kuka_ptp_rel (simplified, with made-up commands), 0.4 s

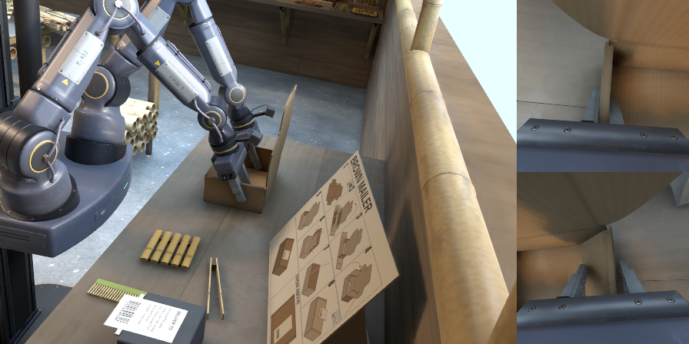R joints -70 62 -47 100 36 22 15, 484 76 49, 42 10 -90, -6 -99 -14, 50. L joints -2 30 -22 116 12 5 -34, 492 298 21, 45 -2 -89, -5 -100 0, 9. Torso joints 441. Base. Camera 605 -1067 691, -7 89 -45, 98 15 13

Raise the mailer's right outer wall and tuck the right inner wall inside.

R: PTP_REL {A1 -3.38, A2 5.35, A3 -2.97, A4 -0.81, A5 -1.65, A6 0.47, A7 3.31}
R: GRIP(50.0)
L: PTP_REL {A1 -0.19, A2 0.05, A3 -0.15, A4 0.00, A5 0.02, A6 -0.01, A7 0.07}
L: GRIP(6.6)
